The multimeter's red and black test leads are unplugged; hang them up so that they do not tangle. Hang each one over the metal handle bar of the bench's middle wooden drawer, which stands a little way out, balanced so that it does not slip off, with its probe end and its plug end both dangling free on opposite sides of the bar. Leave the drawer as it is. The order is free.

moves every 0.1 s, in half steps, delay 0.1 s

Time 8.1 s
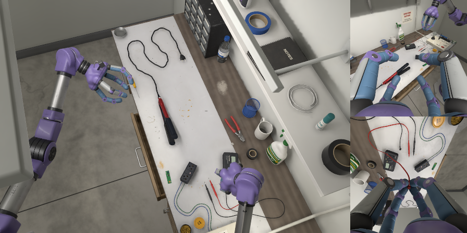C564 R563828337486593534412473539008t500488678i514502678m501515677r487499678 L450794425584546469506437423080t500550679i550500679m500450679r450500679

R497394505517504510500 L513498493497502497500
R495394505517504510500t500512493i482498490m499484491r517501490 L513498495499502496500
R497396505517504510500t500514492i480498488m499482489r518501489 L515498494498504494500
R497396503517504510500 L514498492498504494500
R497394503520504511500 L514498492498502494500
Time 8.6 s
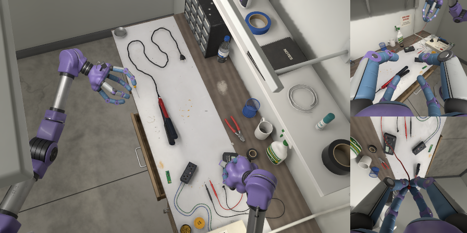C564 R562799339480585548417459537008t500488678i514502678m501515677r487499678 L453794423584542467502436424080t500550679i550500679m500450679r450500679

R499394502520504511500 L514498492497502495500
R499396504520506511500 L516498492497504495500
R499396504522506513500 L516498492498504494500
R499394502522504513500 L516498492498502494500
R498394501522504513500 L516498492497502495500
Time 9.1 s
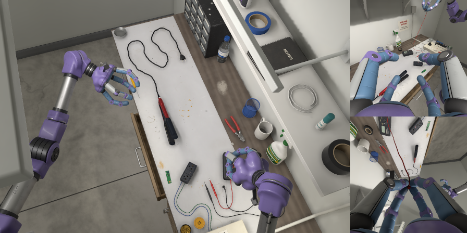C564 R561770340474573563423445533008t500488678i514503678m501515677r487499678 L458793421585537463496434425080t500550679i550500679m500450679r450500679

R497396505524506512500 L518498491497504495500
R497396503524506512500 L518496489498504494500
R497396503524504514500 L518496491498504494500
R498396507526502514500 L517500494497502495500
R496396507526502514500 L516498492497502495500
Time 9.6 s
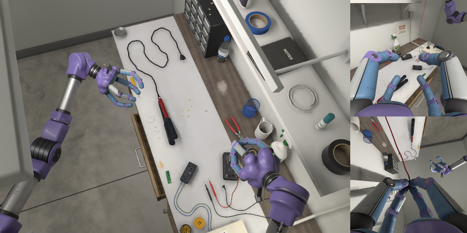C564 R560741340470555578432430523008t500488678i514503678m501515677r487499678 L462792418586531460490433427080t500550679i550500679m500450679r450500679

R494396508527502516500 L516496490498502494500
R491396513527502516500 L514496492498502494500
R488398516527502516500 L514498492497502495500
R482400519527500518500 L514498492497502495500
R477402524527498518500 L514498492499502496500
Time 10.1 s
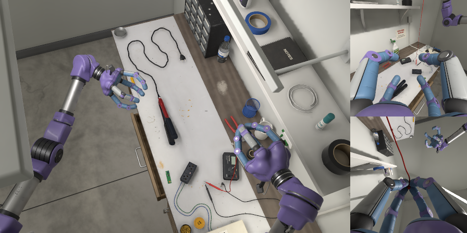C564 R557713343465531588442418506008t500488678i514503678m501515677r487499678 L467791416587526457486431429080t500550679i550500679m500450679r450500679

R474406534525498518500 L513500495499502496500
R464412543526496520500 L509500496499502496500
R453422551524494521500 L509498496497502497500
R448434561522494519500 L511498493499502496500
R440446571519492518500 L511498495499502496500
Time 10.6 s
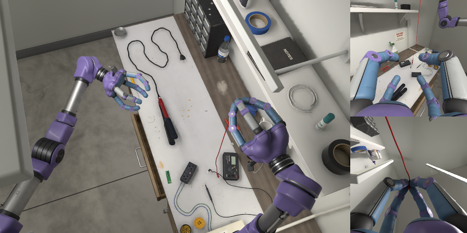C564 R549687352458505591457411485008t500488678i514503678m501515677r487499678 L470791414587522455482431430080t500550679i550500679m500450679r450500679

R435460575515492517500 L507500496
R431474578513492517500 L507498496499500498500
R430486580510492516500 L507500496499500498500
R428496583508494516500 L507500496498500499500
R428502583506494515500 L505498497498500499500
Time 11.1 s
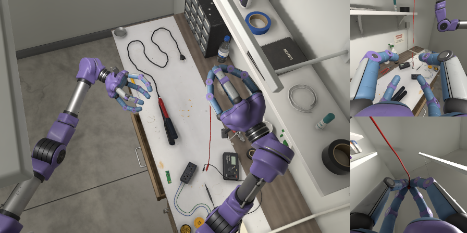C564 R531676372451487586473408471008t500488678i514503678m501515677r487499678 L472791412587520454479431431080t500550679i550500679m500450679r450500679

R427506579506494515500 L503500497499500498500
R431508576504494515500 L504498499
R437510568504496514500 L504500499499502498500
R448510555503498510500
R464508536502498508500t500512493i483497490m500484491r517501490 L502500499
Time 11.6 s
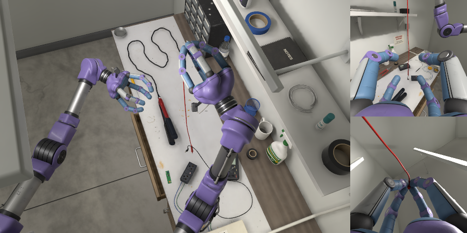C564 R513677392449476583488407466008t500488678i514503678m501515677r487499678 L473790412587518453478430432080t500550679i550500679m500450679r450500679

R479504522t500511494i485497491m500486492r515501491
R492502510t500509495i487497493m499488494r513501493
R497500503m499488493 L500500500
Rt500510494
hold
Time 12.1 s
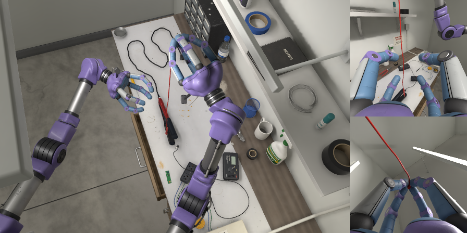C564 R507678398449474582491407465009t500487679i514502678m501515678r486499678 L474790412586518453477430432080t500550679i550500679m500450679r450500679

hold
hold
hold
hold
hold
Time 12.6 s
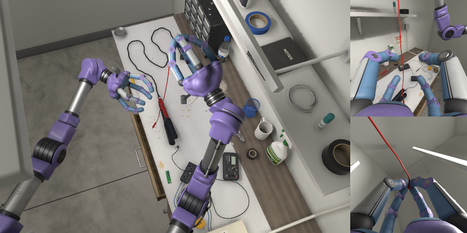C564 R507678398449474582491407465009t500487679i514502678m501515678r486499678 L474790412587518453477430432080t500550679i550500679m500450679r450500679

hold
hold
hold
hold
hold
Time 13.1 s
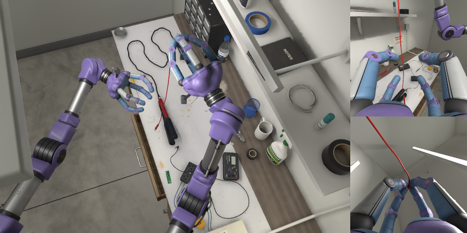C564 R507678398449474582491407465009t500487679i514502678m501515678r486499678 L474790412587518453477430432080t500550679i550500679m500450679r450500679

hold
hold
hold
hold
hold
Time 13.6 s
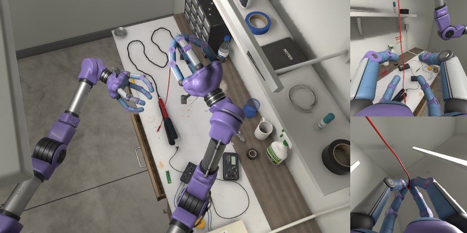C564 R507678398449474582491407465009t500487679i514502678m501515678r486499678 L474790412587518453477430432080t500550679i550500679m500450679r450500679

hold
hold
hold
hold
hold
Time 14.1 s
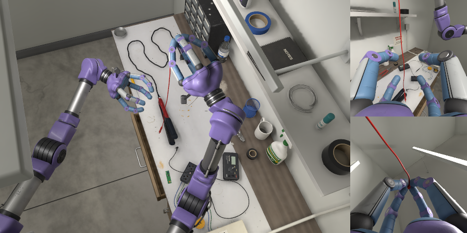C564 R507678398449474582491407465009t500487679i514502678m501515678r486499678 L474790412587518453477430432080t500550679i550500679m500450679r450500679

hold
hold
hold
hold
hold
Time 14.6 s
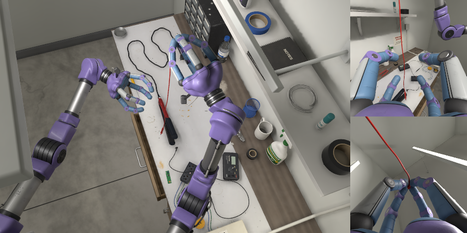C564 R507678398449474582491407465009t500487679i514502678m501515678r486499678 L474790412587518453477430432080t500550679i550500679m500450679r450500679

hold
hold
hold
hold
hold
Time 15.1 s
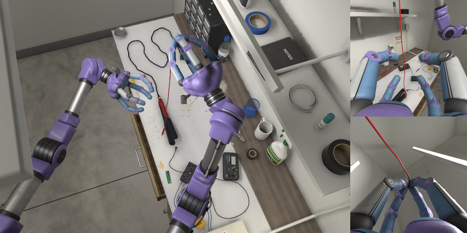C564 R507678398449474582491407465009t500487679i514502678m501515678r486499678 L474790412587518453477430432080t500550679i550500679m500450679r450500679

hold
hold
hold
Ri486498492r513501492
hold
